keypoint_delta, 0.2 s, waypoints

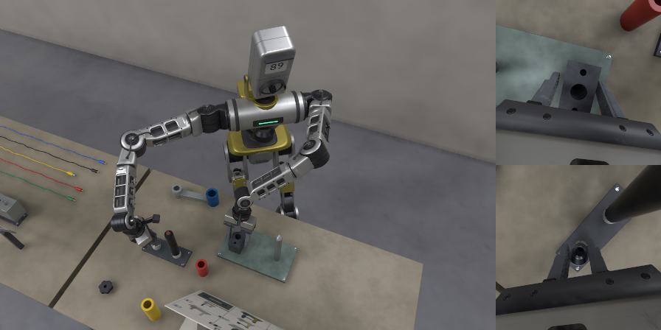R -380 1299 656, 29 94 18, 52 0 -85, 29. L -64 1306 651, -13 94 -32, -92 0 39, 62. Base. Camera 1367, -2 79 61, 100 2 0

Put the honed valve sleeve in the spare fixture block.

R500497500515500475485500525 L500498501501500501501500501 B500500500
